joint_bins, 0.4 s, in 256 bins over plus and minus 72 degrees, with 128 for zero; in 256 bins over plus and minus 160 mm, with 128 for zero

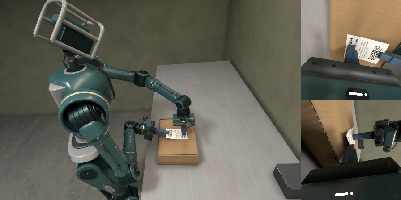R joints 18 19 -80 108 -54 -100 0, 390 -84 86, 91 -32 -26, 25 -8 97, 0. L joints 72 -13 -89 50 72 -83 -46, 482 -114 82, 1 1 -100, -94 34 0, 0. Torso joints 455. Base. Camera 191 -812 828, 15 82 -56, 96 -25 -11

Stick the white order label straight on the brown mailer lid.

128 127 128 128 128 127 128 37 128 128 128 128 128 128 128 1 128 128 128 128
